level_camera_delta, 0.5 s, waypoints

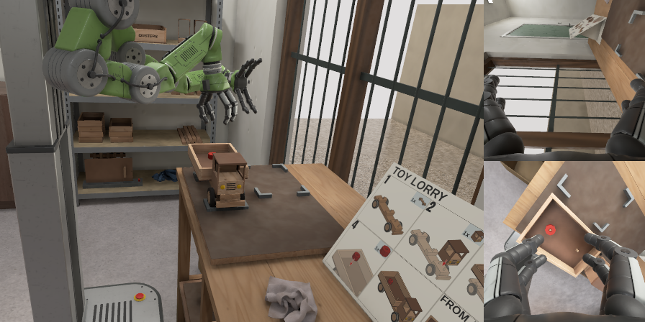R -50 325 1202, 18 98 -2, 84 -17 -51, 60, tips 18 -38 147, 18 38 147, -18 38 147, -18 -38 147. L 73 255 1438, 57 0 -82, 0 100 -1, 126, tips 18 97 130, 18 -97 132, -18 -98 131, -18 98 132. Base. Camera 1364, 3 36 93, 100 -8 0

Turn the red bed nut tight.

R500502500500500500501t500500500i500500500m500500500r500500500 L500500500i500500499m500501500r500500500 B500500500
